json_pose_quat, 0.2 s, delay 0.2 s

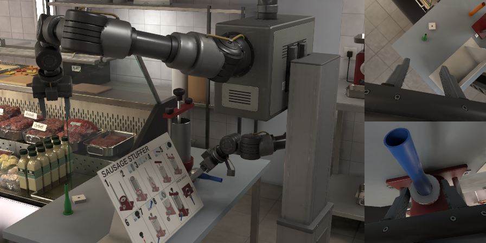R 372 -131 56, 69 6 -72, -10 99 -2, 62. L 549 415 412, 24 -28 -93, -76 -65 0, 60. Base. Camera -587 1459 842, 52 -80 -29, -84 -54 0
{"right": {"position": [0.372, -0.131, 0.056], "rotation": [0.372, -0.052, 0.927, 0.009], "gripper": 0.062}, "left": {"position": [0.549, 0.415, 0.412], "rotation": [0.079, 0.893, -0.409, 0.172], "gripper": 0.060}, "base": [0.000, 0.000, 0.000]}

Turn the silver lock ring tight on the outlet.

{"right": {"position": [0.371, -0.129, 0.054], "rotation": [0.365, -0.147, 0.886, -0.246]}}
